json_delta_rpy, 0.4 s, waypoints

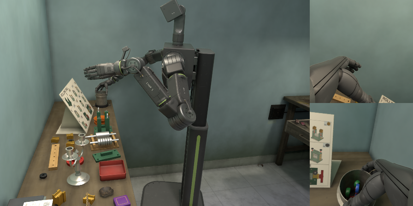R 588 -361 104, 13 55 -82, 98 -20 2, 77, tips 19 -8 104, 20 81 105, 6 81 104, -10 83 102, -24 73 92. L 416 362 444, 63 -71 -31, -75 -67 1, 81, tips 13 10 103, 18 -89 104, 3 -90 105, -11 -90 102, -24 -88 86. Base. Camera 103 1464 689, 4 -94 -33, -100 -6 5

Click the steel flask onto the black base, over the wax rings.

{"right": {"position": {"x": 0.5, "y": -0.2, "z": 4.6}, "rotation": {"roll": 0.3, "pitch": 1.3, "yaw": 0.0}, "grip": 1.00, "thumb": {"thumb_x": -0.8, "thumb_y": -3.3, "thumb_z": -0.8}, "index": {"index_x": 0.2, "index_y": 2.9, "index_z": 0.0}, "middle": {"middle_x": 0.5, "middle_y": 2.7, "middle_z": 0.4}, "ring": {"ring_x": 0.1, "ring_y": 3.1, "ring_z": -0.2}, "little": {"little_x": 0.0, "little_y": 2.9, "little_z": -1.1}}, "left": {"position": {"x": 4.5, "y": -2.4, "z": -0.2}, "rotation": {"roll": 0.1, "pitch": 0.2, "yaw": 0.0}}, "base": {"forward": 0.1, "left": 0.2, "turn_left": 0.0}}
